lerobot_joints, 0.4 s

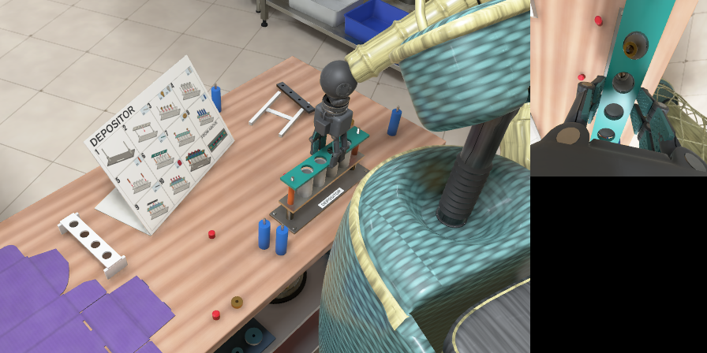R joints 130 38 40 129 -77 -54 -35, 561 -149 158, 0 1 -100, -95 -32 -1, 52. Torso joints 660. Base. Camera -257 457 1106, 62 -32 -72, -45 -90 2
{"j1.pos": 130.1, "j2.pos": 37.6, "j3.pos": 40.1, "j4.pos": 129.4, "j5.pos": -77.1, "j6.pos": -54.1, "j7.pos": -34.6, "grip.pos": 47, "t1.pos": 660.0, "forward.pos": 0.0, "left.pos": 0.0, "turn_left.pos": 0.0}

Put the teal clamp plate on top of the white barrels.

{"j1.pos": 130.3, "j2.pos": 37.7, "j3.pos": 40.7, "j4.pos": 129.4, "j5.pos": -76.9, "j6.pos": -55.1, "j7.pos": -34.5, "grip.pos": 38, "t1.pos": 660.1, "forward.pos": 0.0, "left.pos": 0.0, "turn_left.pos": 0.0}
